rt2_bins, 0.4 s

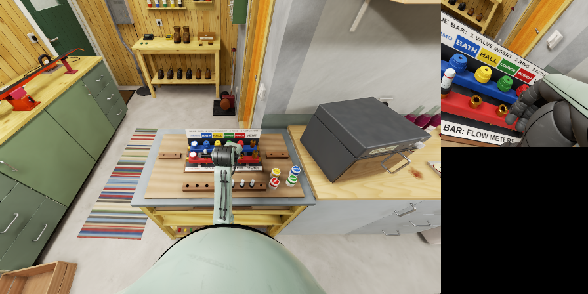R 580 26 1028, 7 -1 -100, 97 -23 7, 28, tips 20 33 149, 31 80 150, 8 80 150, -13 49 79. Base. Head 7 49. Camera 107 10 1680, 65 8 -75, 12 -99 0

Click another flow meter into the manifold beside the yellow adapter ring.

0 99 64 114 128 127 126 192 128 128 128 128 128 128 128 128 128 128 128 128 128 128 128 128 128
